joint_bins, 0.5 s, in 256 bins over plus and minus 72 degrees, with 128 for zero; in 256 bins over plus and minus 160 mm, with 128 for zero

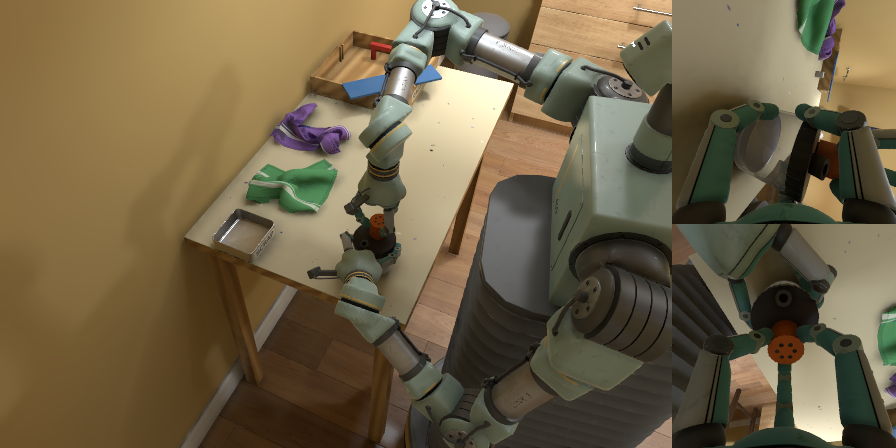R joints 100 25 -107 116 -114 90 -59, 415 -76 119, 0 0 -100, 54 -84 0, 33, tips 0 -22 145, 22 11 146, -23 14 146. L joints 16 9 -22 108 -144 84 -38, 457 -57 44, 24 -87 -42, 57 -23 79, 69, tips 0 23 145, 18 -5 143, -77 -39 142. Torso joints 354. Base. Camera 283 662 961, 20 -63 -75, -96 -28 -1

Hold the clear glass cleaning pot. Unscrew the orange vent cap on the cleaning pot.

137 126 117 130 136 115 23 33 128 128 128 127 129 127 128 128 128 128 128 128 128 128 128 128 97 128 128 128 129 128 129 127 127 128 128 128 128 128
